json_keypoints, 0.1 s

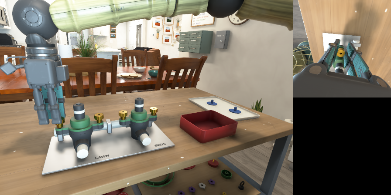R 689 406 918, 0 0 -100, 92 -40 0, 23. Camera 221 424 1105, 79 -53 -31, -55 -83 4
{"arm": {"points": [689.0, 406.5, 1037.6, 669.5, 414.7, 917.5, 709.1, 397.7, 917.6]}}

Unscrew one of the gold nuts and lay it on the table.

{"arm": {"points": [682.9, 408.1, 1037.3, 662.7, 406.3, 917.4, 702.0, 408.8, 917.2]}}
